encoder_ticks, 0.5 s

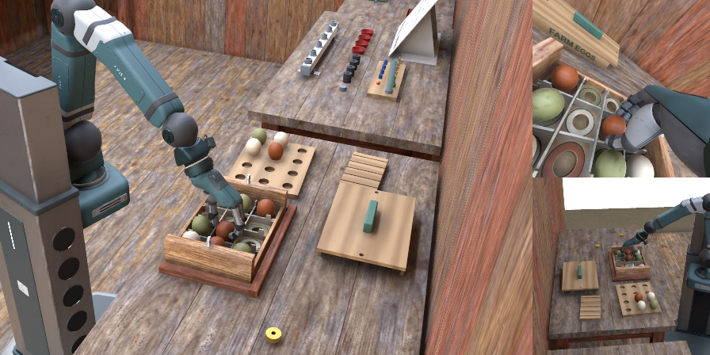R joints 88 2 125 16 2, 95 -470 54, 2 -2 -100, 2 -100 2, 41, tips 15 19 124, 21 75 126, 4 74 125. Torso joints 469. Base. Camera -700 -1158 858, 68 50 -54, 62 -78 6
3045,2065,3469,2227,2067,41,15,19,124,21,75,126,4,74,125,469,0,0,2048

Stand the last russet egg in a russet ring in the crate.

3042,2032,3439,2290,2067,42,15,18,124,21,76,125,4,75,125,469,0,0,2048
